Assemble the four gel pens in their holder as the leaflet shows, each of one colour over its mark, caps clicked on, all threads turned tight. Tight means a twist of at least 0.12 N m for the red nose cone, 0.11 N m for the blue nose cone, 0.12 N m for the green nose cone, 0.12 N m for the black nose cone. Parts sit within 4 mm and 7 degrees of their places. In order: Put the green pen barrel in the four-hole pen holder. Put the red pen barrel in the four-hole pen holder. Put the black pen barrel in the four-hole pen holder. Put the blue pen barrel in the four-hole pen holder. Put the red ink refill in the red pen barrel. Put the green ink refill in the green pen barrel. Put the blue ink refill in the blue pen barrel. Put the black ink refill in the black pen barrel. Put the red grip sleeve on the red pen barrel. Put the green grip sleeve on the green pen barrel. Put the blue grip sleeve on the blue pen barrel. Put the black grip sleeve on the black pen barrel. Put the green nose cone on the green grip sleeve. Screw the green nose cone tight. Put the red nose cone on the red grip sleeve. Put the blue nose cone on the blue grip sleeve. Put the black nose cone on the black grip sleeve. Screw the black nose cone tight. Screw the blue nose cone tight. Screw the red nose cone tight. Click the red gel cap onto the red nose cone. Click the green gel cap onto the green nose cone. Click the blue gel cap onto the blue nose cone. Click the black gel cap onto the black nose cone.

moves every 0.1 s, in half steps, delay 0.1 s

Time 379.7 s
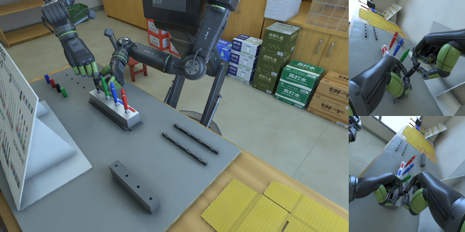C541 R425604423502600503555501416000t517535606i519556608m507544564r491541558l479540552e383558509 L425614423426538445441500580001t518465605i518444608m506455562r490457555l478458551e516610446

R504498502502588504500m500501499r499501499l500501499e506534500 Lt501493497i502509495
R504500500502592504500 Lt501491496i502511493
R504500500502594504500 Lt501490495i502512492
R506500500504596504500t503510495i500491495r500502499l500501500
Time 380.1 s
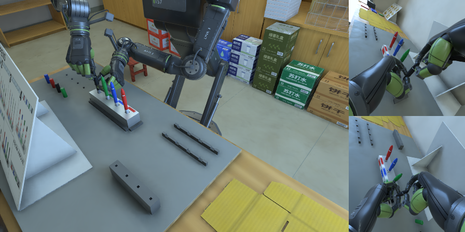C541 R424604423502600503501503400000t517535606i520556608m507545563r490541557l478541551e383560510 L425614423426538445441500580000t518465605i519444608m506455562r490457555l478458551e516610446

R506500502504596504500
R504498502504582504500e533494440
R502498500502546504500
hold
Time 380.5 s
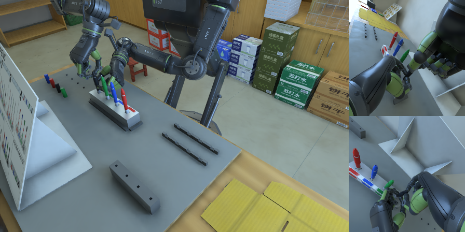C541 R425604423503600503435504424000t517535606i519556608m507545563r490543556l478542551e389561500 L425614422426538445440500580000t518464605i518443608m506455562r490457555l478458551e516610445

R504498502502502502500
hold
hold
Rt502506497i501495497
Rt500501500i500499500
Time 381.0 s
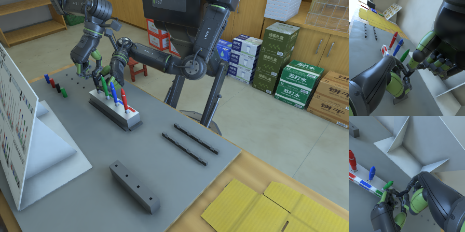C541 R425604424503600503433504426000t517535606i519556608m507545563r490543556l478542551e390560498 L425614422426538445440500580000t518464605i518443608m506455562r490457555l478458551e516610445

Rt500498500i500502500
Rt500496501i499504500
Rt501496500i500505500
Ri500503500
